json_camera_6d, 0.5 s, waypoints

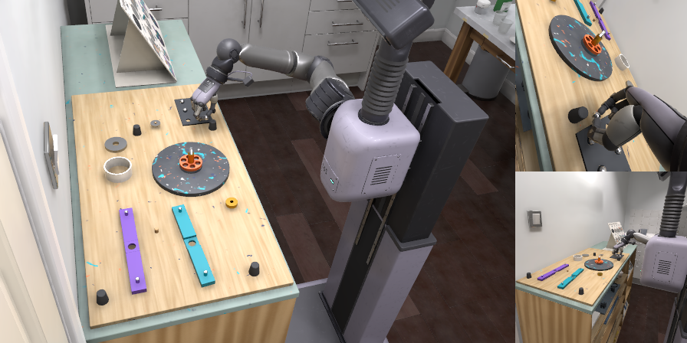R -151 -151 1423, -10 74 67, -68 45 -59, 3, tips 14 27 90, 15 48 92, 5 37 54, -8 35 49. Base. Camera 898, 9 -73 -67
{"arm": {"position": [-0.151, -0.151, 1.423], "rotation": [0.731, 0.509, -0.455, -0.675, 0.445, -0.588], "gripper": 0.003, "thumb": [0.014, 0.027, 0.090], "index": [0.015, 0.048, 0.092], "middle": [0.005, 0.037, 0.054], "ring": [-0.008, 0.035, 0.049]}, "base": [0.000, 0.000, 0.000]}

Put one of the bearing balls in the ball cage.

{"arm": {"position": [-0.179, -0.085, 1.314], "rotation": [0.820, 0.438, -0.368, -0.564, 0.514, -0.646], "gripper": 0.000, "thumb": [0.015, 0.032, 0.088], "index": [0.016, 0.045, 0.090], "middle": [0.005, 0.037, 0.054], "ring": [-0.008, 0.035, 0.049]}, "base": [0.000, 0.000, 0.000]}
